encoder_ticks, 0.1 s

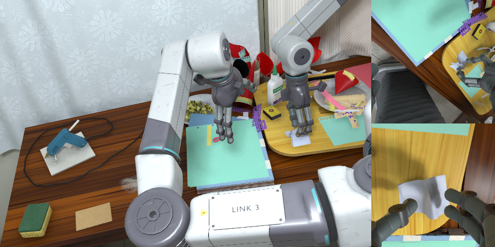R joints -50 130 41 117 -77 57 95, 421 -190 80, -10 9 -99, -75 65 14, 32, tips 0 -28 145, 12 22 147, -12 21 147. L joints 91 37 -68 105 -87 86 -23, 488 12 258, 0 -37 -93, 0 -93 37, 126, tips 0 75 145, 12 -74 147, -12 -74 147. Torso joints 178. Camera 24 723 917, 53 -58 -62, -80 -58 -14
1478,3532,2510,3382,1177,2693,3128,32,0,-28,145,12,22,147,-12,21,147,3080,2465,1269,3241,1061,3029,1781,126,0,75,145,12,-74,147,-12,-74,147,178

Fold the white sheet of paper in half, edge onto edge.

1470,3527,2520,3382,1171,2699,3131,26,0,-24,145,12,19,146,-12,19,146,3080,2465,1268,3240,1061,3029,1781,126,0,75,145,12,-74,147,-12,-74,147,178
